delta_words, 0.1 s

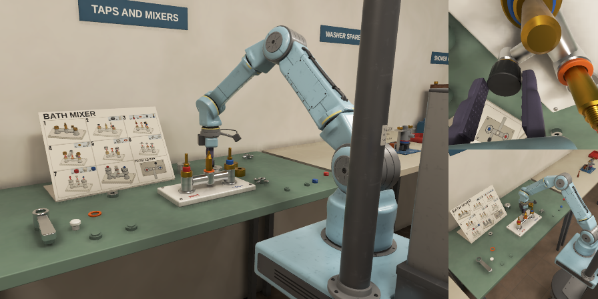R -45 300 1195, 0 100 0, 20 0 -98, 39. Base. Camera 397, 0 21 98, 100 -1 0

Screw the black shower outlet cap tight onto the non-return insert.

R right 8 down 1 away 3 ccw 27 B500500500
